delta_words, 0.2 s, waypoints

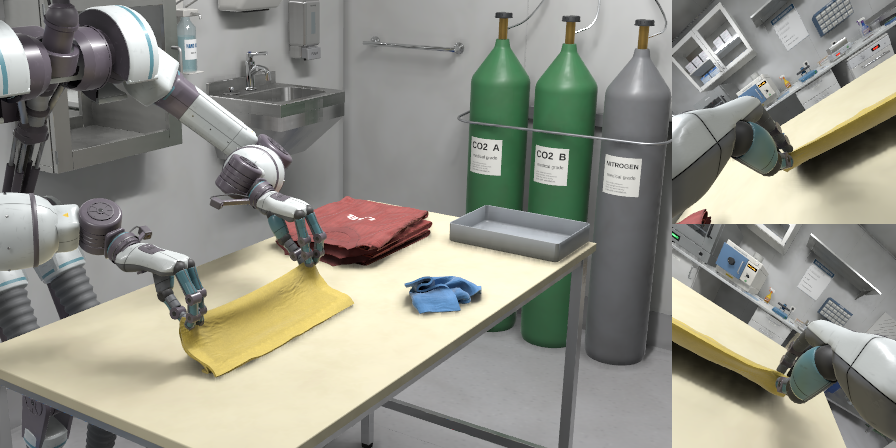R -269 681 1631, 36 89 -26, 73 -45 -51, 4, tips 22 47 151, 30 71 154, 5 72 154. L -62 674 1952, 38 89 -25, -74 45 51, 0, tips 22 -45 154, 30 -65 156, 6 -63 155. Base. Camera 764, 0 29 96, 100 0 0

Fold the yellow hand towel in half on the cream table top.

R left 10 down 11 away 7 tipnear 1 tipright 1 close 4t501510497i500490497m500496498 L left 11 down 12 away 7 tipnear 1 tipright 1t501480493i499516494m501505497 B500500500
